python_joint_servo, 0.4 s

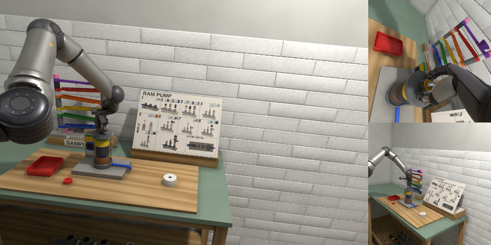R joints 130 3 -45 105 -85 56 57, 471 -354 202, 0 0 -100, 95 32 0, 38, tips 13 14 104, 20 65 105, 6 65 105, -8 34 55. Torso joints 800. Base. Camera -521 -266 611, 85 -40 -34, -40 -91 9
arm.servo_j([2.261, 0.053, -0.786, 1.837, -1.482, 0.978, 0.994])
arm.gripper.move(0.038)
arm.move_thumb(0.013, 0.014, 0.104)
arm.move_index(0.020, 0.065, 0.105)
arm.move_middle(0.006, 0.065, 0.105)
arm.move_ring(-0.008, 0.034, 0.055)
torso.move(0.800)
base.move(0.000, 0.000, 0.000)

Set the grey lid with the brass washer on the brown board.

arm.servo_j([2.262, 0.053, -0.786, 1.838, -1.482, 0.978, 0.994])
arm.gripper.move(0.016)
arm.move_thumb(0.013, 0.023, 0.105)
arm.move_index(0.020, 0.055, 0.105)
arm.move_middle(0.006, 0.056, 0.105)
arm.move_ring(-0.008, 0.033, 0.055)
